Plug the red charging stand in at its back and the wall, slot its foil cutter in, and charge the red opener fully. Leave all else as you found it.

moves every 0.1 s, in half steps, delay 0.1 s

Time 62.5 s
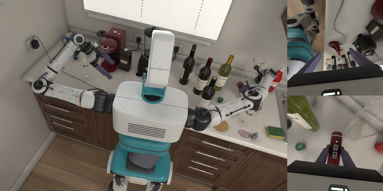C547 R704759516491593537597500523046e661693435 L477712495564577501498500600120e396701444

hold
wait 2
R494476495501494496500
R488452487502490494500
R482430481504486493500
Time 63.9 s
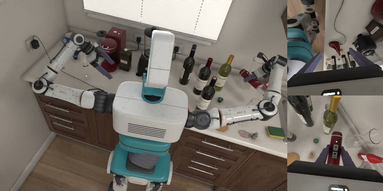C547 R689714504492588547582479553046e666684410 L477712495564577501498500600120e396701444

R434418472509488508500
R427424471508492512500
R420428470507494517500
R412434471508496521500
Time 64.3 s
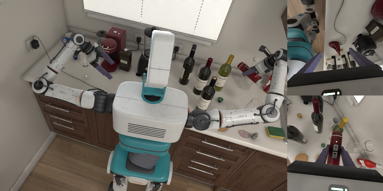C547 R676699498484584551581481556046e666685405 L477712495564577501498500600120e396701444

R406440471507498525500
R406444471506498527500
R403446471506500529500
R403446471508502531500
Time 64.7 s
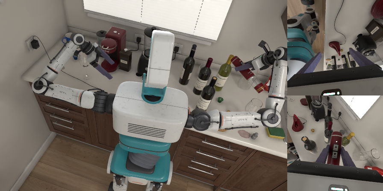C547 R653685491467575557583495555046e667688401 L477712495564577501498500600120e396701444

R403444471506500529500 L500500500
R403446471506500529500
R402448473506500529500
R400452474508500531500
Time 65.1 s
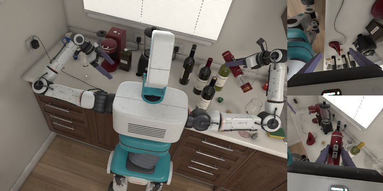C547 R635675486455565561584507554046e667691398 L477712495564577501498500600120e396701444

R398456477509498529500
R394464482508496528500
R390476489509494526500
R389490499509492524500
